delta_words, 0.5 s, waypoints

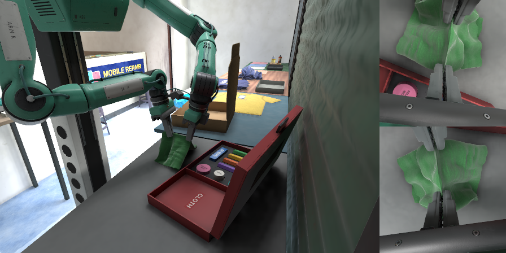R -79 350 735, 24 97 -10, -36 0 -93, 3. L -3 350 702, -23 97 11, 40 -1 92, 3. Base. Camera 448, 0 40 92, 100 1 0

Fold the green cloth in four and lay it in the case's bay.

R right 27 up 79 near 78 tipnear 4 ccw 19 close 3 L right 34 up 79 near 51 tipnear 4 ccw 22 tipleft 1 close 1 B500500500
